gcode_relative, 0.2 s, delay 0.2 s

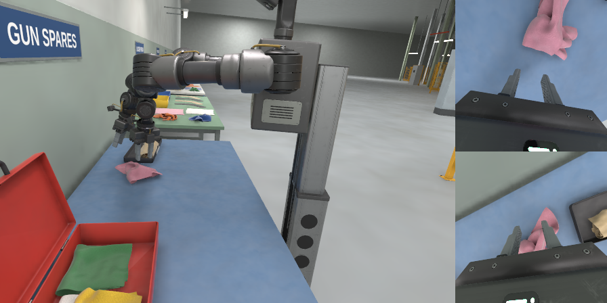R 720 -150 949, 34 1 -94, 1 -100 0, 42. L 556 -37 940, 10 -9 -99, -65 -76 0, 43. Base. Camera 159 1031 1351, 5 -95 -32, -99 -7 7

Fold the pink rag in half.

T1 G91 G1 X-0.1 Y1.0 Z0.1
T2 G91 G1 X0.0 Y0.5 Z0.4
M100 (base) 1.5 0.0 -0.7
